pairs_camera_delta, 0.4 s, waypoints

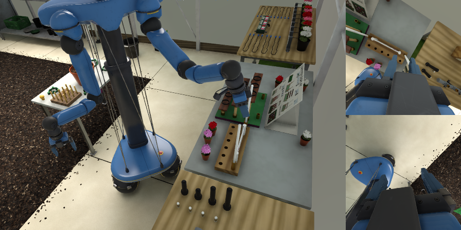R -635 212 1396, 8 75 66, -93 29 -22, 94. L 315 -17 1028, 42 70 58, -10 67 -74, 34. Base. Camera 1097, -8 -75 -66

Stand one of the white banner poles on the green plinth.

R: position x=+1 y=+0 z=+0 | L: position x=-18 y=+44 z=-6 rotation rx=-0.1 ry=+1.5 rz=+3.4 | base forward=+1 left=+0 turn_left=+0.0
